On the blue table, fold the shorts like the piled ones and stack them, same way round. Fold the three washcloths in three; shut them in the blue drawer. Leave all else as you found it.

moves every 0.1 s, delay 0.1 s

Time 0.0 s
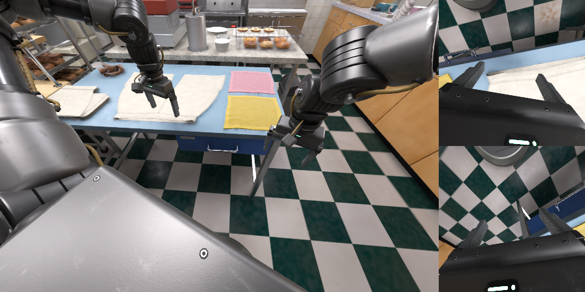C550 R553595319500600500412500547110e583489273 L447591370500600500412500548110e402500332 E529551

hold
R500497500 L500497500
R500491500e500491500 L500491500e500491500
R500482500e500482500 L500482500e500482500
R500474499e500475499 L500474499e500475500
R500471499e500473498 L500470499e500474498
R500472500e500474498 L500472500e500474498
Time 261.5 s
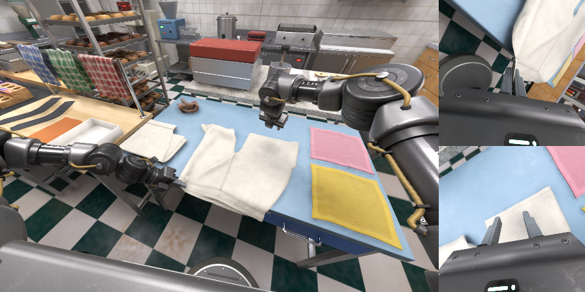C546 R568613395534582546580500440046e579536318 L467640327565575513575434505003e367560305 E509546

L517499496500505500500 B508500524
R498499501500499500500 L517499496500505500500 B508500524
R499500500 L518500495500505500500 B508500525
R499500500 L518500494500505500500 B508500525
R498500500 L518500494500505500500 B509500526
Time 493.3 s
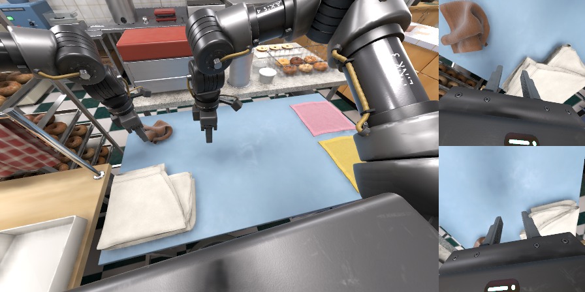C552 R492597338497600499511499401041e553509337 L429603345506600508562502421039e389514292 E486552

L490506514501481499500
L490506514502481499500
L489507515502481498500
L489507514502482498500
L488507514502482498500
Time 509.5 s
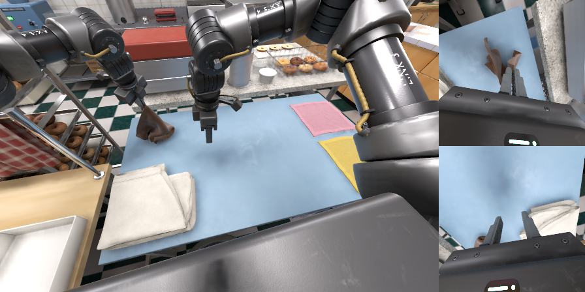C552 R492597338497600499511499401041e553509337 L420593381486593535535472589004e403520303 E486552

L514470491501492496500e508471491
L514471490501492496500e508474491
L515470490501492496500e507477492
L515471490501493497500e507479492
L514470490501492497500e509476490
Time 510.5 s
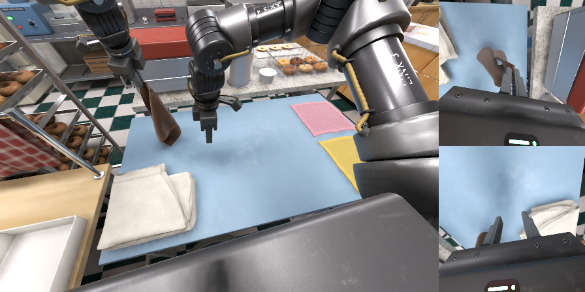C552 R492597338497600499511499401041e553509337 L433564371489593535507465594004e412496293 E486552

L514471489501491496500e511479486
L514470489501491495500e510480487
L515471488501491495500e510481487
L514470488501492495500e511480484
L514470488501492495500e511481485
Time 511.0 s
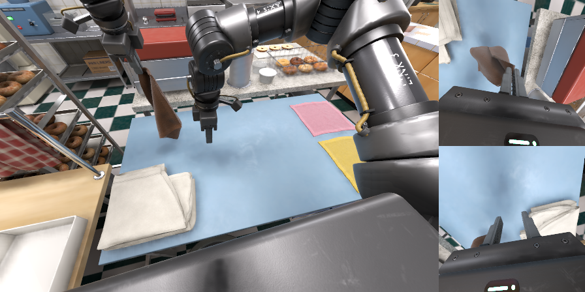C552 R492597338497600499511499401041e553509337 L441548365491593536490463593004e417486286 E486552

L514470488501491495500e511483486
L514471488501491496500e513482485
L509482492e510488488
L504492497501498499500e504494493
hold
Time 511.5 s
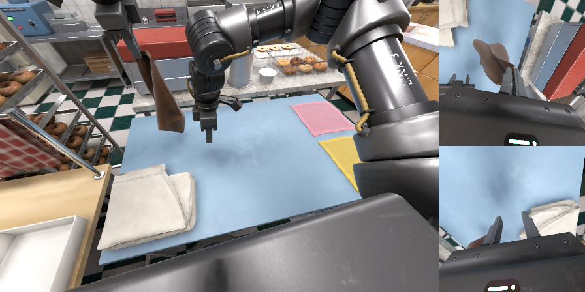C552 R492597338497600499511499401041e553509337 L445539362492593536480463591004e422480281 E486552

L499500501
hold
hold
hold
L501499499
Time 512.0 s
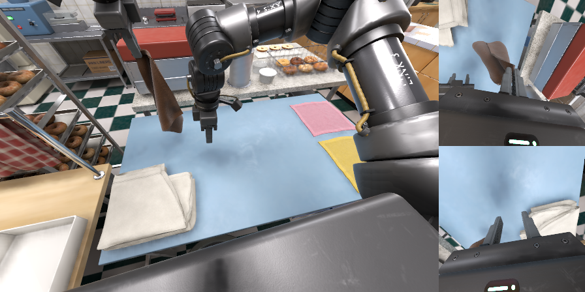C552 R492597338497600499511499401041e553509337 L445539362492593537480463591004e422479281 E486552

hold
hold
hold
hold
hold
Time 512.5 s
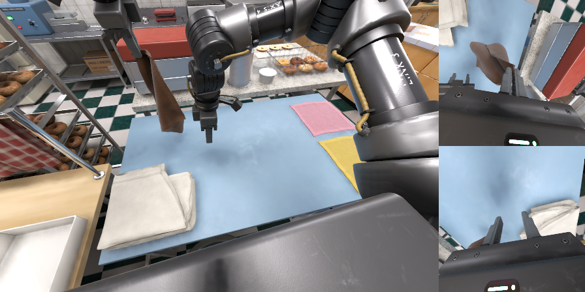C552 R492597338497600499511499401041e553509337 L445539362492593537480463591004e422479280 E486552

hold
hold
hold
hold
hold
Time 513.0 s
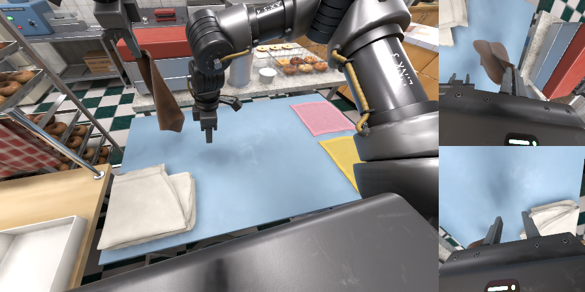C552 R492597338497600499511499401041e553509337 L445539362492593537480463591004e422479280 E486552

hold
hold
hold
hold
hold
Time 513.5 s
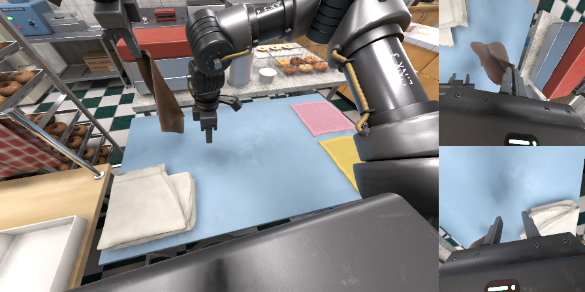C552 R492597338497600499511499401041e553509337 L445539362492593537480463591004e422479280 E486552

hold
hold
hold
hold
hold
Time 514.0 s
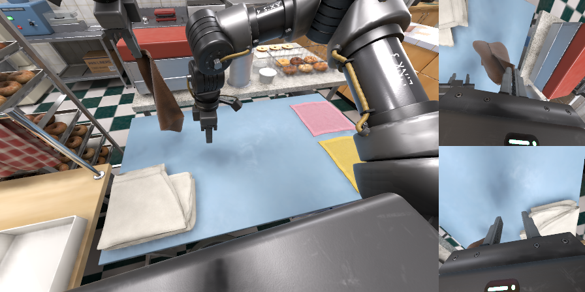C552 R492597338497600499511499401041e553509337 L445539362492593537480463591004e422479280 E486552

hold
hold
hold
hold
hold
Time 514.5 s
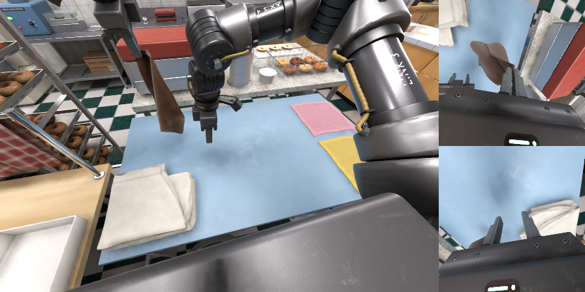C552 R492597338497600499511499401041e553509337 L445539362492593537480463591004e422479280 E486552

hold
hold
hold
hold
hold
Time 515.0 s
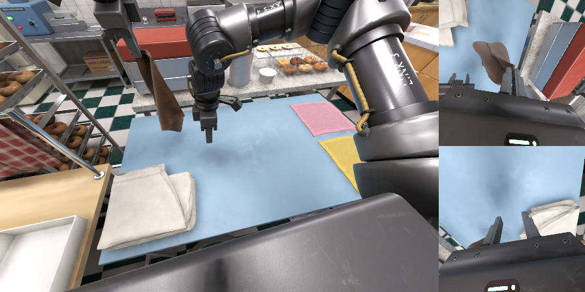C552 R492597338497600499511499401041e553509337 L445539362492593537480463591004e422479280 E486552

hold
hold
hold
hold
hold
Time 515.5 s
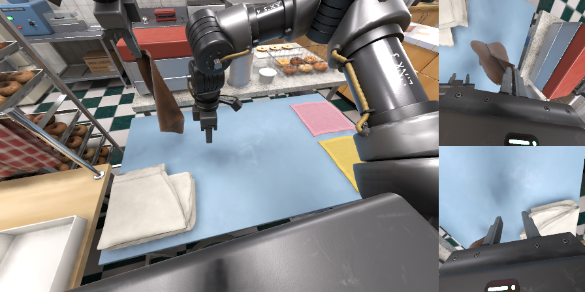C552 R492597338497600499511499401041e553509337 L445539362492593537480463591004e422479280 E486552

hold
hold
hold
hold
hold
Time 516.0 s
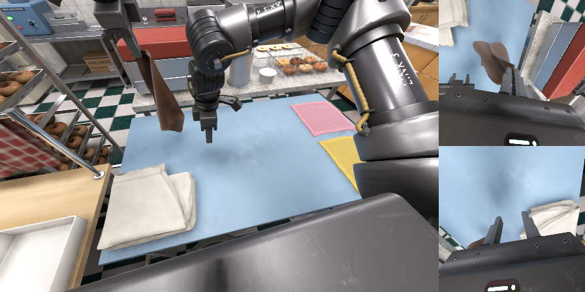C552 R492597338497600499511499401041e553509337 L445539362492593537480463591004e422479280 E486552

hold
hold
hold
hold
hold
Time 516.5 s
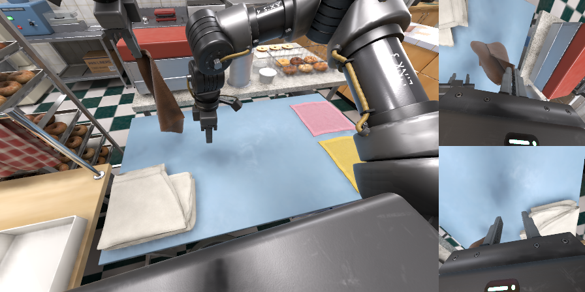C552 R492597338497600499511499401041e553509337 L445539362492593537480463591004e422479280 E486552

hold
hold
hold
hold
hold
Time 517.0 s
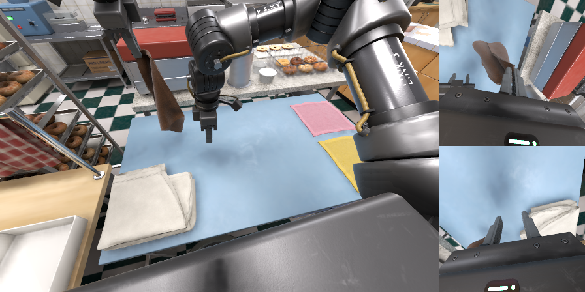C552 R492597338497600499511499401041e553509337 L445539362492593537480463591004e422479280 E486552

hold
hold
hold
hold
hold
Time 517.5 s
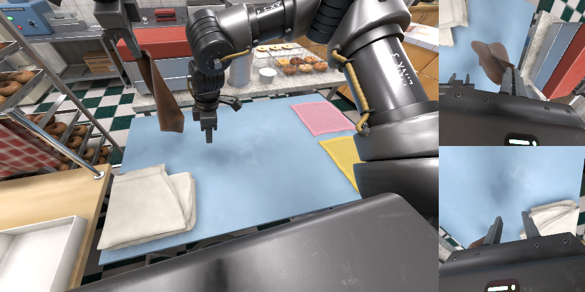C552 R492597338497600499511499401041e553509337 L445539362492593537480463591004e422479280 E486552

hold
hold
hold
hold
hold
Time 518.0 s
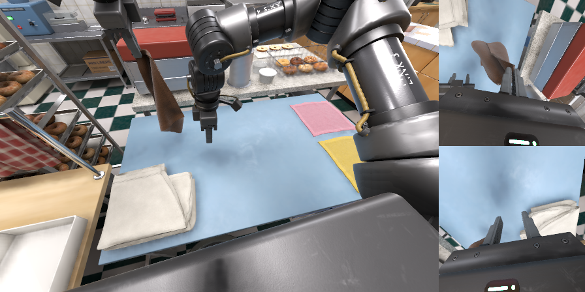C552 R492597338497600499511499401041e553509337 L445539362492593537480463591004e422479280 E486552

hold
hold
hold
hold
hold
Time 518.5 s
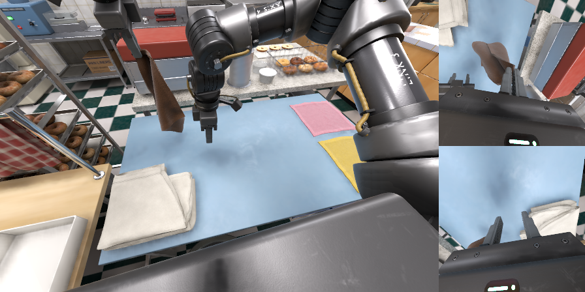C552 R492597338497600499511499401041e553509337 L445539362492593537480463591004e422479280 E486552

hold
hold
hold
hold
hold
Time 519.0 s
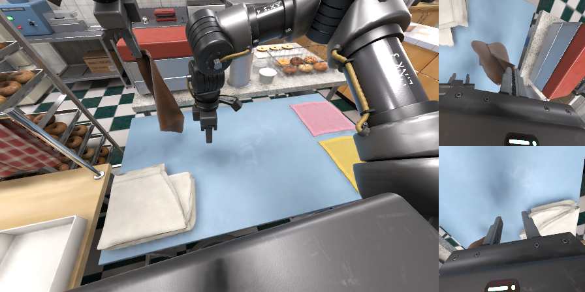C552 R492597338497600499511499401041e553509337 L445539362492593537480463591004e422479280 E486552

hold
hold
hold
hold
hold
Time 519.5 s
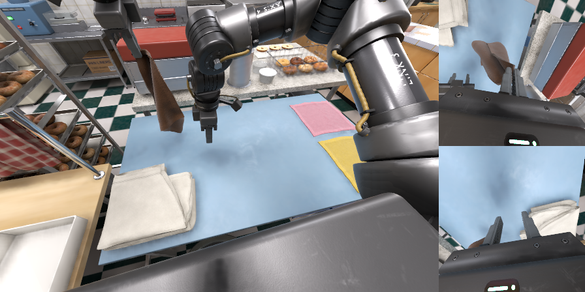C552 R492597338497600499511499401041e553509337 L445539362492593537480463591004e422479280 E486552

hold
hold
R500496504498501505500
R499492509496502511500
R500489513494503515500
R501489513494503515500
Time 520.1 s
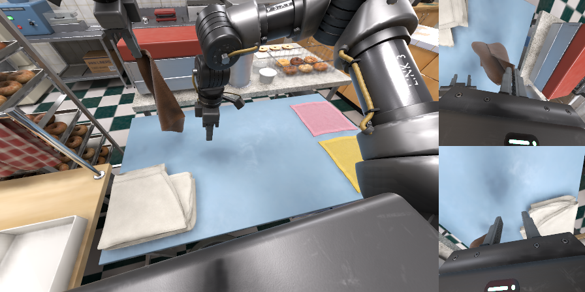C552 R492595341486599495509496400041e562511339 L445539362492593537480462591004e422479281 E486552

R501489513494503515500
R499489511494503514500
R498489511494503515500
R498489511495502515500
R499490512495503515500
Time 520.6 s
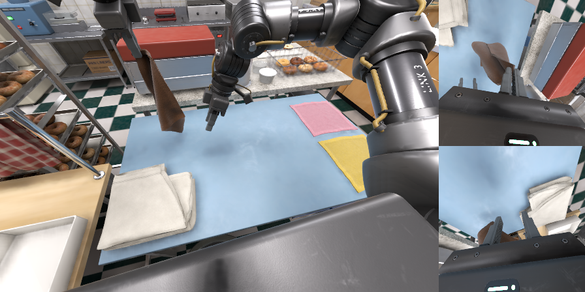C552 R491589346462591487506488401041e579518340 L445539362492593537480463591004e422479281 E486552

R499491512494503514500
R499493511494503514500
R498494510494502515500
R497495510494503515500e523521499
R496496509494503515500
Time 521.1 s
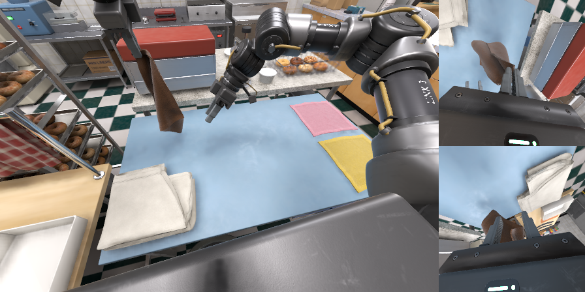C552 R491586352440578480506480402041e591528341 L445539362492593537480463591004e422479280 E486552

R494496509495503515500
R492497508495503515500
R490497508494503514500
R488497507494503514500
R487497506494502515500
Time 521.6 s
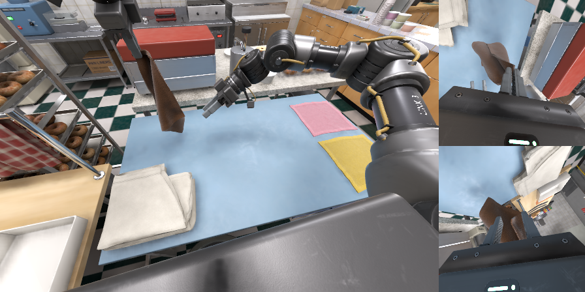C552 R486584356423559477507472404041e597540341 L445539362492593537480463591004e422479280 E486552

R487497506495503515500
R487498506494503515500
R487498506494503515500
R487498506494503515500
R489498506495503514500
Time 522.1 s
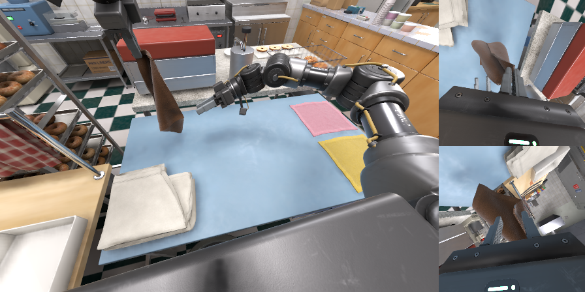C552 R480583359410536476510465407041e599554340 L445539362492593537480463591004e422479280 E486552

R493498504497502509500
hold
R499499500500500501500
hold
hold
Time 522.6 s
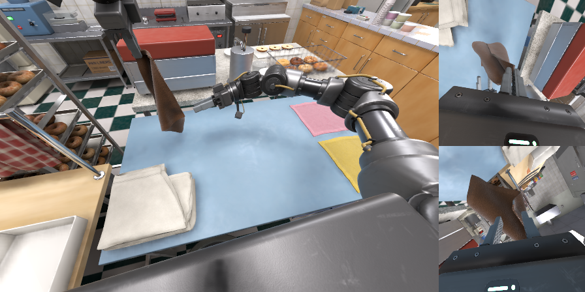C552 R478583360407528477512463408041e598559340 L445539362492593537480463591004e422479281 E486552

hold
hold
hold
hold
R496500496
R492501493
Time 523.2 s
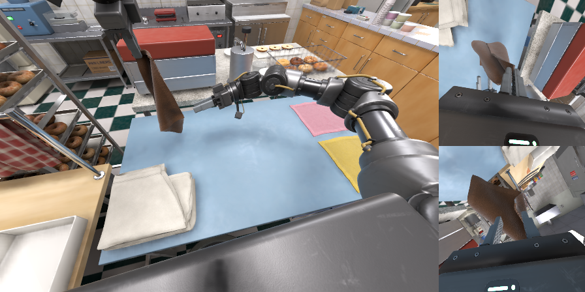C552 R478583360407528477512463408041e598559340 L445539362492593537480463591004e422479281 E486552

R489502491e494498503
R489502492e493500503
R489502493e493500503
R489502493500500500497
R488504495
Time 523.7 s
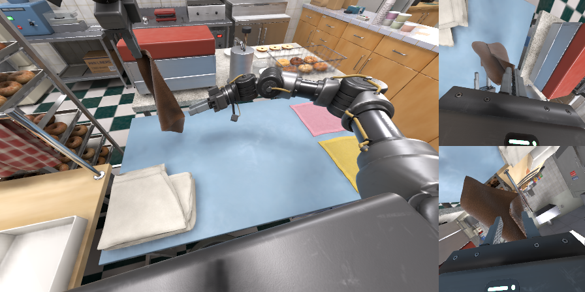C552 R473584356407528477512463408041e595559342 L445539362492593537480463591004e422480280 E486552

R486502496
R485504496
R485504496500500500496
R489504497
R492503498
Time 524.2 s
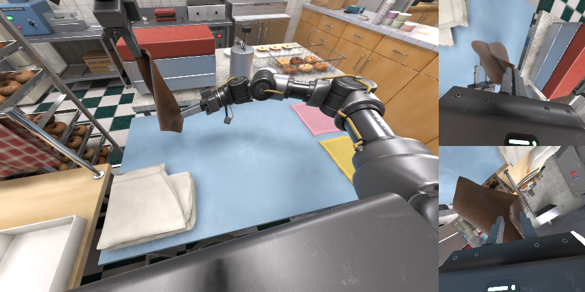C552 R467585354407528477512463408034e590560343 L445539362492593537480463591004e422479280 E486552

R496501499
hold
hold
R500500500500500500482
hold
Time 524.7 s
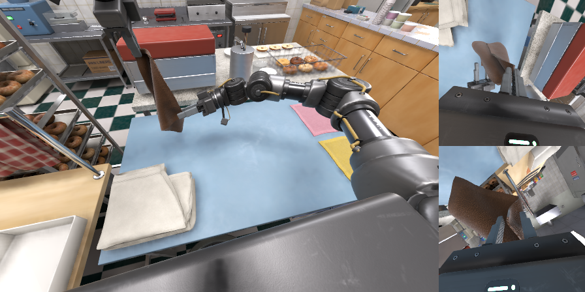C552 R465586354407528477512463408034e589561343 L445539362492593537480463591004e422479280 E486552

hold
hold
R500500499500500500484
hold
hold
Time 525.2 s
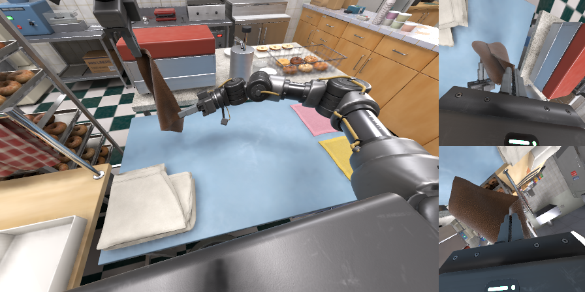C552 R465586354407528477512463408002e589561343 L445539362492593537480463591004e422479280 E486552

hold
hold
hold
hold
hold
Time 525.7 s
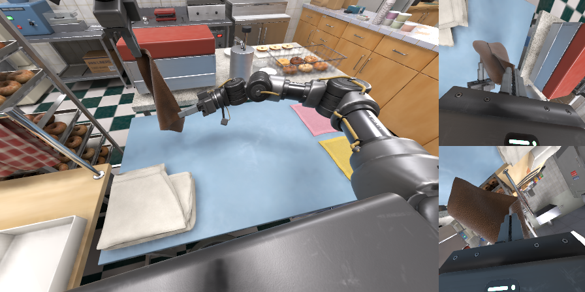C552 R465586354407528477512463408002e589561343 L445539362492593537480463591004e422479280 E486552

hold
hold
hold
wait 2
R505499501502500496500 L500502499
R510499502505499493500 L499505498
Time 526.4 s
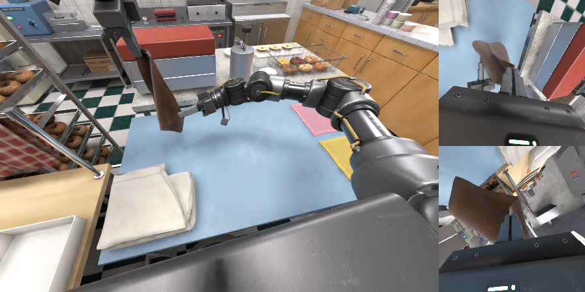C552 R465586354407528477512463408002e589560343 L445539362492593537480463591004e422479280 E486552

R514498503507499491500 L499507497500499499500
R514499503507499490500 L499507497
R514499504507500490500 L499506497
R514500503507499490500 L499506497
R514500503508499490500 L500506497
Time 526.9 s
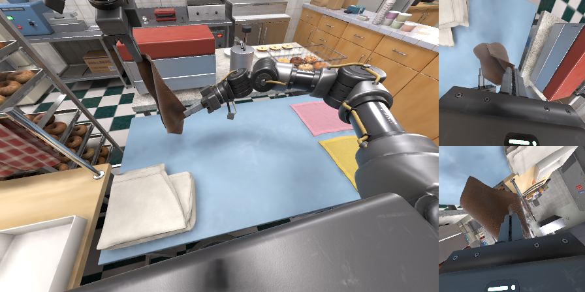C552 R472585356413544480508471404002e591550343 L445542360492593537479463590004e419480281 E486552

R513499503508499490500 L500507498
R513499503508500490500 L499507498
R513499503507500490500 L498507498
R513498503507499490500 L499507497
R513498503507499490500e498477498 L499506497500499500500
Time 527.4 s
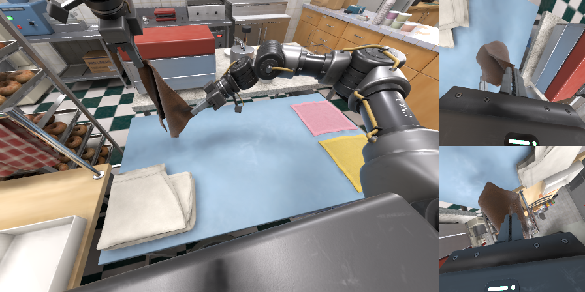C552 R478585357421560485505483402002e592539342 L445545359492593536479463590004e417481281 E486552

R512497503507499491500e498475497 L499506497
R512496504507500491500e497476497 L500506497
R512495504507500490500 L500507497
R513493505508499490500 L499506498
R513491505508499490500 L499507498
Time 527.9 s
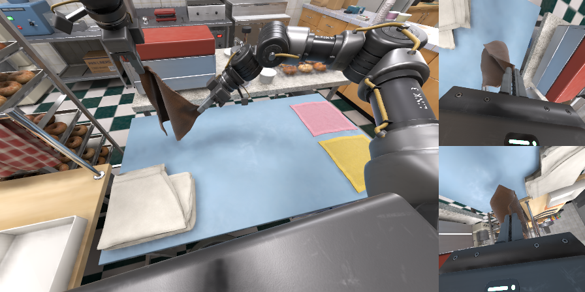C552 R485584359433574493504495400002e590529341 L444550358492593536479463590004e414483282 E486552

R512490505507499490500 L499506498
R512489505507500490500 L500507497
R511489505507500490500 L499507497
R510488505508499490500 L499507497
R509488505507499490500 L499506498
